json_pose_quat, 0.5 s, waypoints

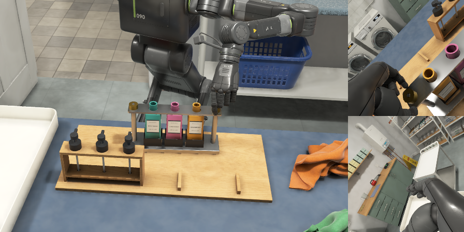R 497 -186 537, 83 53 -18, 50 -85 -17, 96, tips 15 -12 123, 21 106 124, 4 106 125, -13 107 122, -28 104 102. L 427 393 169, 0 0 -100, -99 -15 0, 25, tips 15 -19 124, 15 -74 125, 6 -44 74, -10 -40 66, -22 -39 60. Base. Camera 1506 694 933, -75 -31 -59, -40 92 3
{"right": {"position": [0.497, -0.186, 0.537], "rotation": [0.230, -0.753, -0.149, -0.598], "gripper": 0.096, "thumb": [0.015, -0.012, 0.123], "index": [0.021, 0.106, 0.124], "middle": [0.004, 0.106, 0.125], "ring": [-0.013, 0.107, 0.122], "little": [-0.028, 0.104, 0.102]}, "left": {"position": [0.427, 0.393, 0.169], "rotation": [0.001, 0.758, -0.652, -0.002], "gripper": 0.025, "thumb": [0.015, -0.019, 0.124], "index": [0.015, -0.074, 0.125], "middle": [0.006, -0.044, 0.074], "ring": [-0.010, -0.040, 0.066], "little": [-0.022, -0.039, 0.060]}, "base": [0.000, 0.000, 0.000]}

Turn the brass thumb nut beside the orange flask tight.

{"right": {"position": [0.497, -0.187, 0.537], "rotation": [0.231, -0.752, -0.149, -0.599]}, "left": {"position": [0.427, 0.392, 0.170], "rotation": [-0.001, 0.852, -0.524, 0.002], "gripper": 0.010, "thumb": [0.016, -0.025, 0.123], "index": [0.016, -0.064, 0.124], "middle": [0.006, -0.044, 0.073], "little": [-0.021, -0.039, 0.059]}}
